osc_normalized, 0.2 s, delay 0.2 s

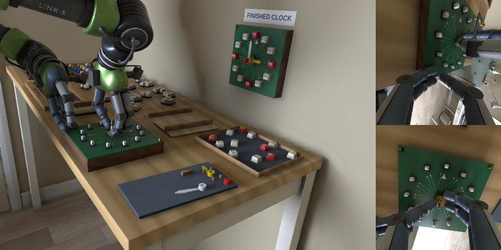R 466 -74 870, 1 0 -100, 52 -86 1, 13, tips 0 -12 139, 12 18 146, -12 18 146. L 377 -32 870, 24 -65 -72, 25 -68 69, 4, tips 0 11 145, 12 -10 147, -12 -10 146. Base. Camera 395 -709 1129, 35 86 -37, 93 -35 6

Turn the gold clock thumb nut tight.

[0.000, -0.005, 0.003, -0.002, 0.013, 0.690, 0.67, 0.000, -0.007, 0.002, 0.000, 0.000, 0.000, 0.000, 0.000, 0.000, 0.000, 0.000, 0.000, 0.000, 0.000, 0.000, 0.79, 0.000, 0.000, 0.000, 0.000, 0.000, 0.000, 0.000, 0.000, 0.000, 0.000, 0.000, 0.000]
